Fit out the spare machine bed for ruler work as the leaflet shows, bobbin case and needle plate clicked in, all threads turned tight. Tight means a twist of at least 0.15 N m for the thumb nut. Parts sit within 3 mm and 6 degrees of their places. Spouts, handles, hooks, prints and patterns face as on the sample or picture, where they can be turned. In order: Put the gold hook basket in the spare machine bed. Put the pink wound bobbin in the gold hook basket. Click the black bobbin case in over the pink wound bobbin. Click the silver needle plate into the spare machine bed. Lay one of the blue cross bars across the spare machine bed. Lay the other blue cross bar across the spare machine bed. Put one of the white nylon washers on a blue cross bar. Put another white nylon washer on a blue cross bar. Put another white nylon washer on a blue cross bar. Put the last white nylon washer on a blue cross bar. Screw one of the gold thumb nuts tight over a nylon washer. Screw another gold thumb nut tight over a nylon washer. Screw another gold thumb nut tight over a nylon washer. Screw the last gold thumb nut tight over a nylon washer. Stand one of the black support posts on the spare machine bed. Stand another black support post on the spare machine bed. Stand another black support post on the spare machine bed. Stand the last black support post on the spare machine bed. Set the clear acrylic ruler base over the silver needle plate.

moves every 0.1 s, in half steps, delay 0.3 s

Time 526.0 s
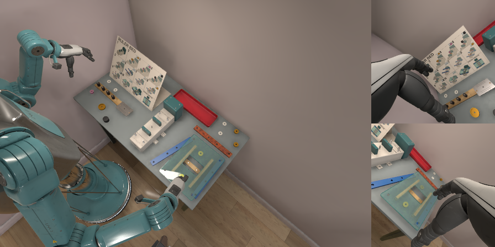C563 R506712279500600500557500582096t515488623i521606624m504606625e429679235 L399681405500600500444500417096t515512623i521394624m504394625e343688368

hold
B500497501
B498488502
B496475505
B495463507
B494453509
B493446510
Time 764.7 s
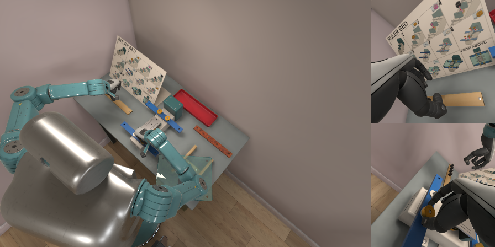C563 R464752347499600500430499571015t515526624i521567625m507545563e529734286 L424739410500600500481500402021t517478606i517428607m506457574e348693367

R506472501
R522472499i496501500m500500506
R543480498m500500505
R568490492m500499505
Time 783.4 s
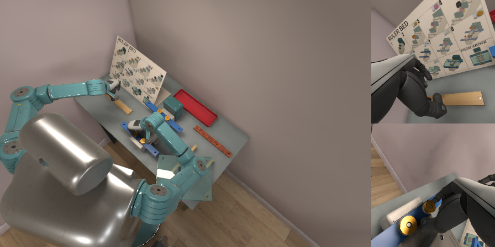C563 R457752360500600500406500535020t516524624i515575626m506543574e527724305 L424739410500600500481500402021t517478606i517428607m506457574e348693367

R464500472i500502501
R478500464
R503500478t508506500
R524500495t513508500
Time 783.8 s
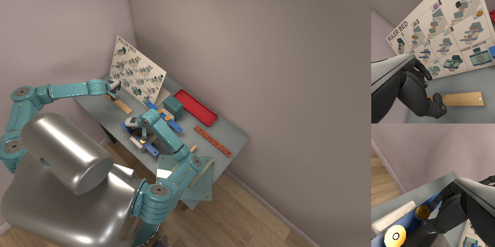C563 R450752361501600500407501536020t513521625i515569625m506543574e523725308 L424739410500600500481500402021t517478606i517428607m506457574e348693367

R525500507t512509500
Rt504504500
Rt499500500
Rt497498500
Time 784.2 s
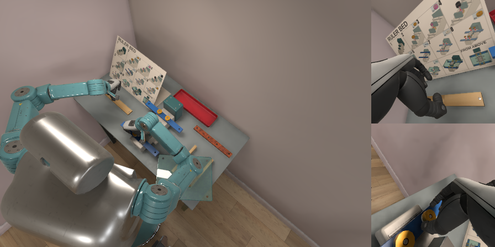C563 R452752357500600500406500535019t516523624i515571626m506543574e525726305 L424739410500600500481500402021t517478606i517428607m506457574e348693367

Rt497498500
Rt498504500i500493500
R497500500500502500500
Ri500493499
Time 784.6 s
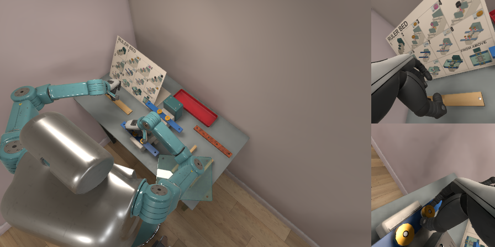C563 R452752358500600500407500536017t517525624i515571626m506543574e525726305 L424739410500600500481500402021t517478606i517428607m506457574e348693367

R499500498t501500500i500497499
Rt502512497i502486496m500500499
Rt503524492i504476491m500500497
Rt504532487i506468486
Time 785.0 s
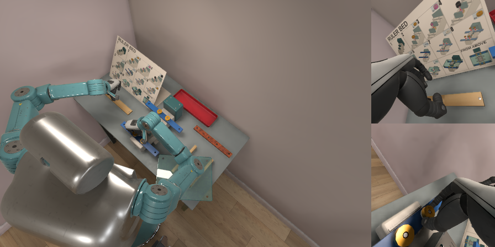C563 R452752358500600500407500536013t515527625i515566626m506543574e525726305 L424739410500600500481500402021t517478606i517428607m506457574e348693367

R500500500500502500500m500500497
R500498500500512500500m500500497
R500498500500524500500m500500497
R500498500500530500500m500500497
R500498500500532500500
R500498500500532500500m500500497
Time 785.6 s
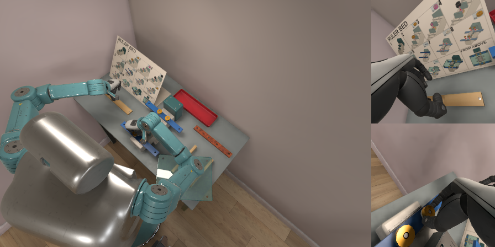C563 R452752358500600500408500540009t515529624i515564625m506543570e525727305 L424739410500600500481500402021t517478606i517428607m506457574e348693367

R501500502500534500500
R501498502500534500500t509530488m500500497
R501498502500532500500
R501498502500524500500t511531488m500501498
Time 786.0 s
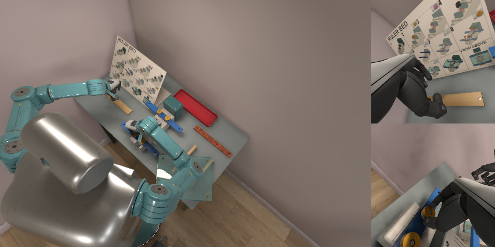C563 R452752357500600500419500559009t511529624i515564625m506543567e524729302 L424739410500600500481500402021t517478606i517428607m506457574e348693367

R503498500500516500500
R503498500500512500500
R500500500500500500500t513531488m500501499
hold
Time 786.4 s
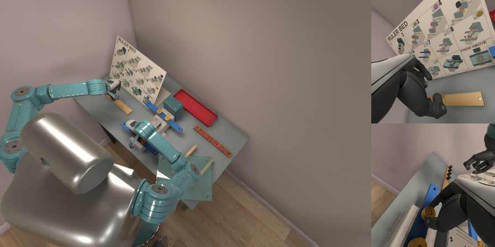C563 R452752358499600499433500575009t509529624i516563625m506544564e521732299 L424739410500600500481500402021t517478606i517428607m506457574e348693367

hold
hold
Rt514531487i505471487
Rt513528490i504473489
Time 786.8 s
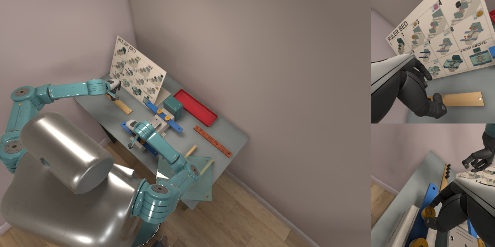C563 R452752358499600500435500576010t510529624i516563625m506545562e521732299 L424739410500600500481500402021t517478606i517428607m506457574e348693367

Rt506513497i501487496
Rt499500500i499500500
Rt499499500i499501500
Rt500499500i500502500
Rt501498500i500502500
Rt501497500i500503500
Rt504491500i500510500m500499505
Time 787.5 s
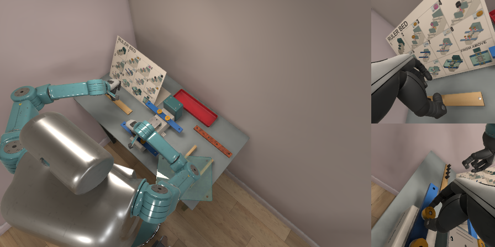C563 R452752358499600499435500576013t508527624i516565626m506545562e521732299 L424739410500600500481500402021t517478606i517428607m506457574e348693367

Rt505493500i500508499m500498507
Rm500499508
Rt503499500m500500506
R500490500m500500505
R500474500i499500501
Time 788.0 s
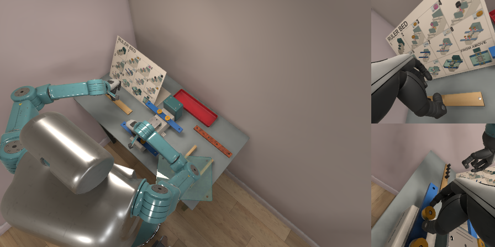C563 R452752358499600499435500576024t512520624i516574625m506544566e521732299 L424739410500600500481500402021t517478606i517428607m506457574e348693367

R500454500
R500442500
R500442500i500499500
R500452500
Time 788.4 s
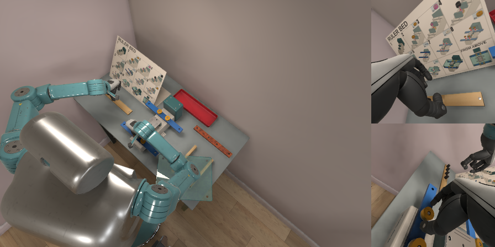C563 R452750358499600499435500576025t515519624i516575625m506543573e521732300 L424739410500600500481500402021t517478606i517428607m506457574e348693367

R500470500
hold
hold
hold
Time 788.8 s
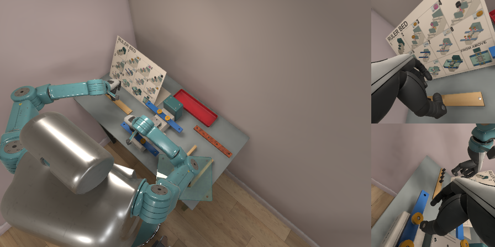C563 R452739357499600500435500576025t515519624i515575626m506543574e520728306 L424739410500600500481500402021t517478606i517428607m506457574e348693367

B499500498
B496501486
B492502468
B488503453
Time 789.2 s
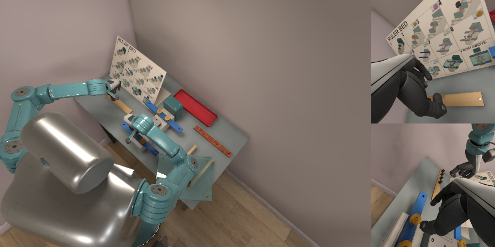C563 R452737357499600499435500576025t515519624i515575626m506543574e520727307 L425739410500600500481500402021t517478606i517428607m506457574e348693367

B486504447
B487504451
B491503463
B495501481
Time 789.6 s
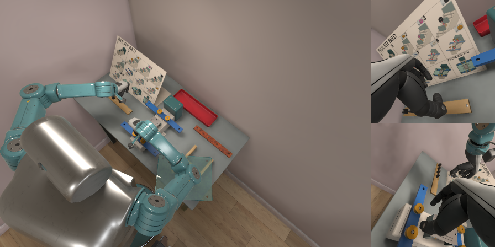C563 R461737350499600500445500584025t515519624i515575626m506543574e522727291 L440739405500600500469500405021t517478606i517428607m506457574e359693372

hold
hold
hold
hold
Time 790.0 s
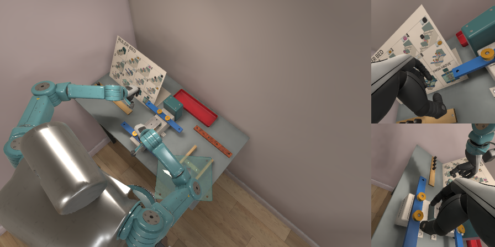C563 R465737345499600500452500587025t515519624i515575626m506543574e522727282 L449739401500600500462500407021t517478606i517428607m506457574e365693374

hold
Li500500501
Lt501503506i499495508
Lt503513515i498484516
Lt502525517i499473515
Lt499528510i500474507
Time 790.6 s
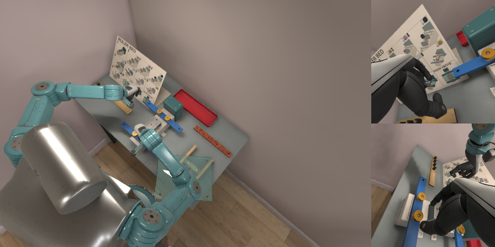C563 R465737345499600500451500587025t515519624i515575626m506543574e522727282 L448739401500600500462500407021t517478607i516427608m506457574e365693374

Lt497521502
Lt497511499
Lt498505499
Li500499500
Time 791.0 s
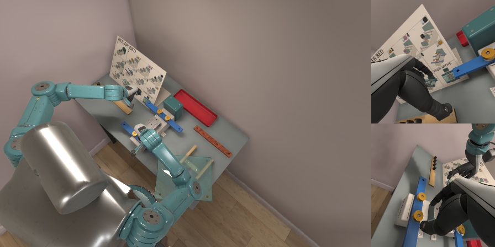C563 R465737345499600500451500587025t515519624i515575626m506543574e522727282 L448739401500600500462500407063t518505624i515397624m506457574e365693374

hold
hold
R521498489 L481508512500504500500t500491501i500503501
R546498477 L459518527500508500500t500485502i500508502
R566498466 L438526538500510500500t500484501i500513501
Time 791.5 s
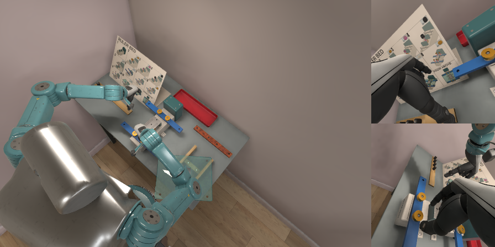C563 R465737345499600500451500587025t515519624i515575626m506543574e522727282 L448739401500600500462500407071t515512623i515395624m506457574e365693374

R580496460 L427530544500514500500t500487500i500510500
R589496456 L419532550500514500500t500488500i500506499
R590496455 L417534552500514500500t500487500i500507499
R590496455 L417536552500516500500t500486500i500511500
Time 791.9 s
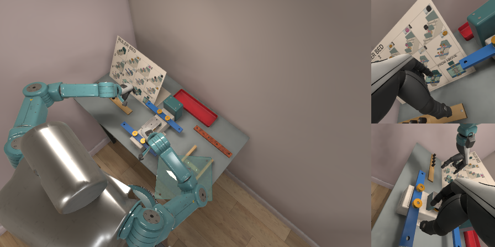C563 R475737340499600500451500587025t515519624i515575626m506543574e528727275 L439743407500600500457500410050t516497625i515407627m506457574e357693372

R590496455 L417536552500516500500t500489500i500511500e454484479
R590496455 L417534552500514500500t500493500i500512500
R591496453 L417532552500514500500t500499500i500511500
R593496455 L424532547500514500500t500499500i500505500
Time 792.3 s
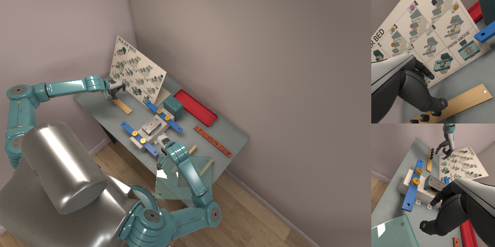C563 R494736330499600500451500587025t515519624i515575626m506543574e540723259 L422751418500600500447500415030t515482624i515417626m506457574e344692367

R589496456e522454417 L433528541501512501500t500501500
R582496461500502497500e515456427 L449522532501510501500t500495499i500505499m500500499
R572496463e510458441 L464516524500508500500t500499500i500503500m500500501
R557498470499500499500e508464456 L481508512t500498500i500503500
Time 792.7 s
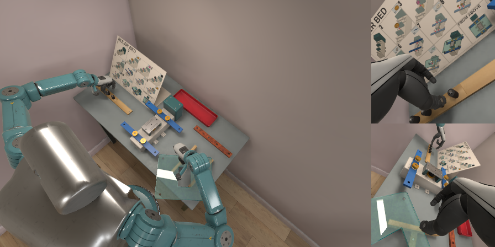C563 R514735320499600500451500587025t515519624i515575626m506543574e548713239 L405757429500600500439500421021t515478625i515428626m506457574e338689364

R540500480 Lt500494499i500506499m500499499
R522500490 Lt500501500i500499500m500499500
Lt500502500i500498500
hold
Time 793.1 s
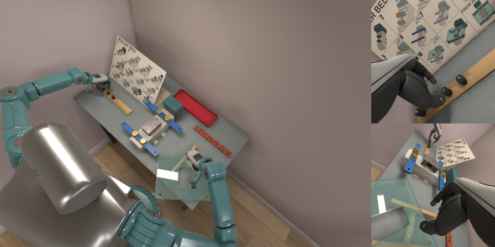C563 R528734313500600500452500587025t515519624i515575626m506543574e550703225 L398760433500600500435500424016t515475624i515432625m506457574e337690364

hold
hold
L504514501
L506528503
L504536501
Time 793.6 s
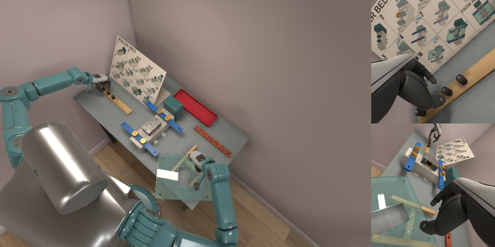C563 R529734313500600500452500587025t515519624i515575626m506543574e551703224 L398760433500600500435500424019t515476624i515430625m506456574e337690364

L501534499
L500528500
L500522500
hold
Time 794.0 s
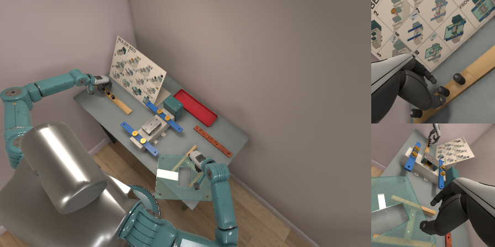C563 R529734313500600500452500587025t515519624i515575626m506543574e551703224 L399766433500600500435500424019t515476624i515430625m506456574e339693364

hold
L500500500
hold
hold
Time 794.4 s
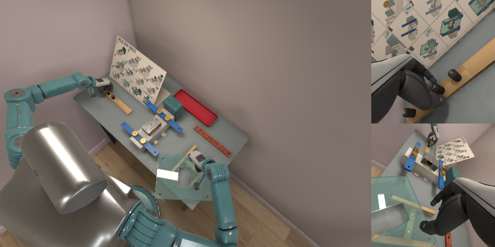C563 R529734313500600500452500587025t515519624i515575626m506543574e551703224 L399769433500600500435500424019t515477624i515430625m506456574e340694364

Lt500495500i500504500
hold
Li500504500
Lt500496500i500505500
hold
Lt500497500i500505500
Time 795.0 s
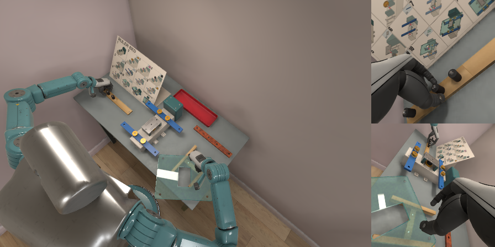C563 R529734313500600500452500587025t515519624i515575626m506543574e551703224 L399769433500600500435500424013t515472624i516433625m506456574e340694364

Lt500497500i500505500
Lt499497500i500505500
Lt500498499i500503499
Lt500493498i501507497m500500498
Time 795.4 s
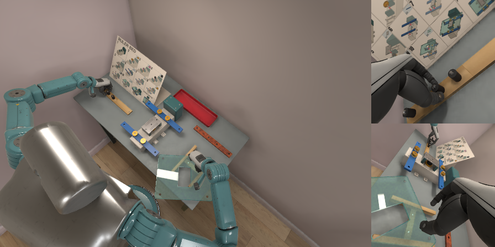C563 R529734313500600500452500587025t515519624i515575626m506543574e551703224 L399769433500600500435500424008t516469624i516438626m506456574e340694364

Lt501488496i502511495m500500497
Lt501487496i502511496
L500490500m500500497
L500474500i502511497m500500497
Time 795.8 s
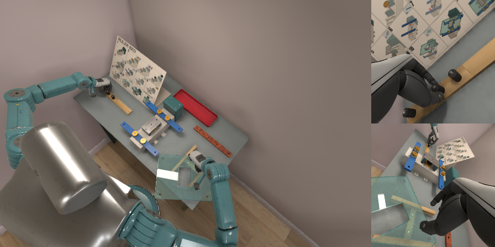C563 R529734313500600500452500587025t515519624i515575626m506543574e551703224 L399769433500600500435500424006t515469624i516440625m506456573e340694364

L507454495m500500497
L523440486m500500497
L546434474
L568438461m500500497e503478508
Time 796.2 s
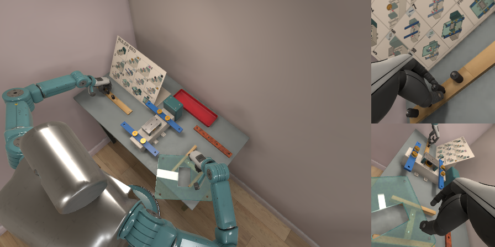C563 R529734313500600500452500587025t515519624i515575626m506543574e551703224 L400764433500600500435500424005t515468624i516440625m506456569e339692364

L583448454
L590456449t502489497m500500497
L591462448
L592466446
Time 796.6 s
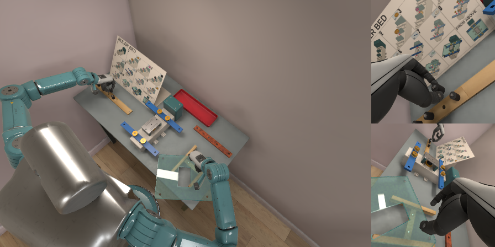C563 R529734312500600500452500587025t515519624i515575626m506543574e551703224 L410753427500600500435500424005t515468624i516440625m506456566e338689365

L594470448m500499498
L595474446500502500500
L595478443e565504524
L595480443e572502522
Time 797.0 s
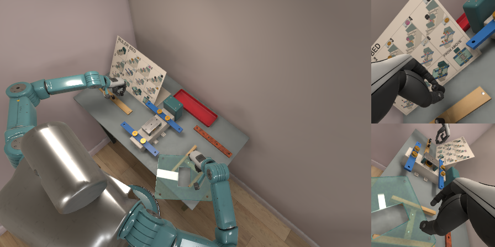C563 R529734313500600500452500587025t515519624i515575626m506543574e551703224 L432744414500600500435500424006t516468624i516440625m507455563e348689370

L595482446e580504519
L595484446e584508515
L595486446e590508511
L597490445e592506506
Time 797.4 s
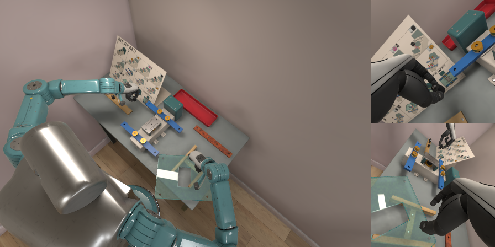C563 R529734313500600500452500587025t515519624i515575626m506543574e551703224 L452740402500600500435500424006t516468624i516440625m507455562e363691375

L597492445e596504498
L595494443501500499500e597504491
L595498443e597504486
L597502445
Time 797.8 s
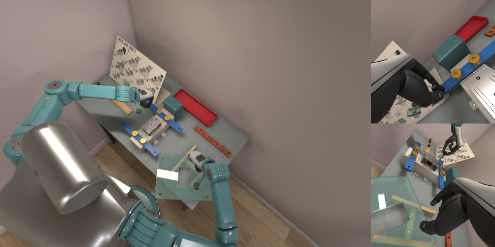C563 R529734313500600500452500587025t515519624i515575626m506543574e551703224 L470737392500600500435500424006t516468624i516440625m507455562e378692376

L597506445
L595512443
L588522448
L579534455e577508454
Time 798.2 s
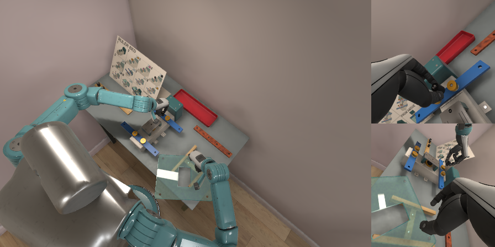C563 R529734313500600500452500587025t515519624i515575626m506543574e551703224 L493738379500600500435500424006t516468624i516440625m507455562e404693371

L557542468e556510462
L530542482
L512532492
L504516498
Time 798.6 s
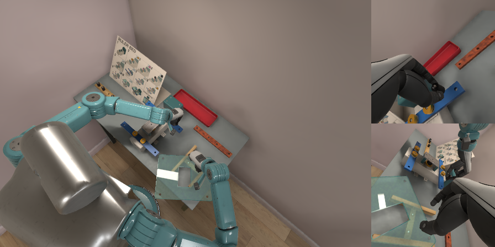C563 R529734313500600500452500587025t515519624i515575626m506543574e551703224 L508743370500600500435500424006t516468624i516440625m507455562e418694364

hold
hold
hold
hold
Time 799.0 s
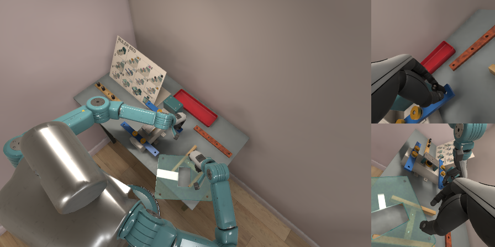C563 R529734313500600500452500587025t515519624i515575626m506543574e551703224 L511748369500600500435500424006t516468624i516440625m507455562e422697360

hold
L500502500
L499506501499500501500
L499508501
L500510500
L500512500
L500512500
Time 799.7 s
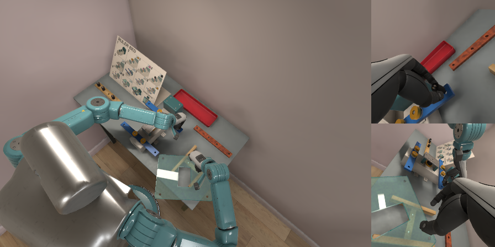C563 R529734312500600500452500587025t515519624i515575626m506543574e551703224 L511749369500600500435500424006t516468624i516440625m507455562e422697360

L500512500
L500512500
hold
hold
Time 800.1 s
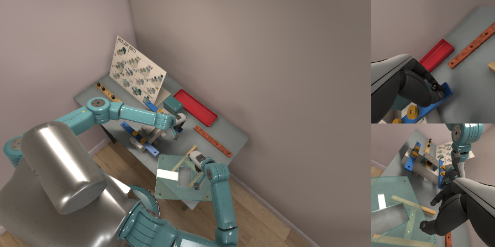C563 R529734313500600500452500587025t515519624i515575626m506543574e551703224 L511751369500600500435500424006t516468624i516440625m507455562e422699359

Lt501491498i501509497
Lt500496499i500504499
Lt500501500i500499500
Lt500501500
Lt500502500i500498500
Lt500502500i500498500
Lt500505500i500494500m500500501
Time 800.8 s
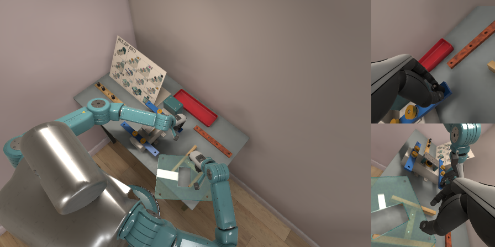C563 R529734312500600500452500587025t515519624i515575626m506543574e551703224 L511752369500600500435500424007t516469624i516439625m507455562e422699359

L500500500t500505500i500493500m500501505
Li499494500m500501506
Lm500500506
L500498500m500500506
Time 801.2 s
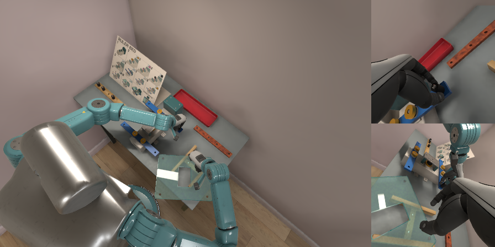C563 R529734313500600500452500587025t515519624i515575626m506543574e551703224 L511753369500600500435500424012t515472624i516436625m507455562e422699359

L500486500m500500502
L499468501t500501500m500500502
L490460505m500500502
L478460512
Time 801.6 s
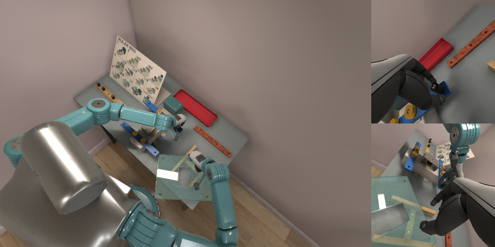C563 R529734313500600500452500587025t515519624i515575626m506543574e551703224 L511753369500600500435500424018t515475624i515430625m507456570e422699359

L455468529500498500500
L430478544m500500502e435488544
L413488554500496500500e417490546
L408494557
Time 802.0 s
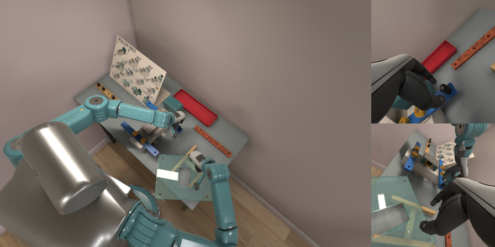C563 R529734312500600500452500587025t515519624i515575626m506543574e551703224 L509745370500600500435500424018t515476624i515430625m507456572e419696362

L406498555499496501500
L408500557499496501500
L408502557501496501500
L408504557501496501500e409490514
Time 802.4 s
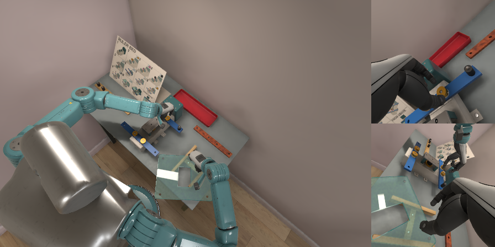C563 R529734313500600500452500587025t515519624i515575626m506543574e551703224 L489742382500600500436500423018t515476624i515430625m507456574e398695373

L406504558499496501500
L406504558
L406508555500496500500
L408508557500496500500
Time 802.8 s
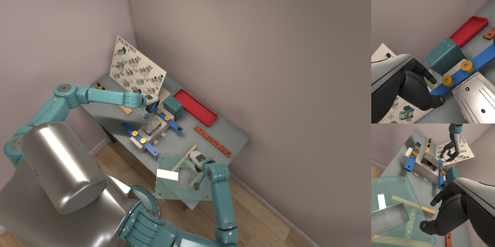C563 R529734313500600500452500587025t515519624i515575626m506543574e551703224 L472742392500600501439500421018t515476624i515430625m507456574e383694375

L406510558500496500500e422486488
L406510558500496500500e427482485
L408510557500496500500
L408512557
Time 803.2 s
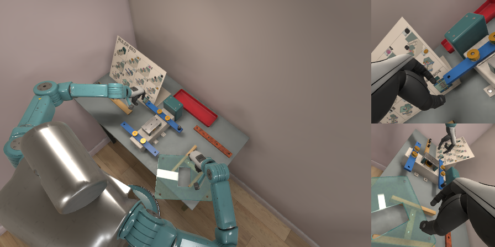C563 R529734313500600500452500587025t515519624i515575626m506543574e551703224 L452744404500600500441500420018t515476624i515430625m507456574e365693374

L408514557500496500500
L408514557
L408514557501496501500
L408516557501496501500
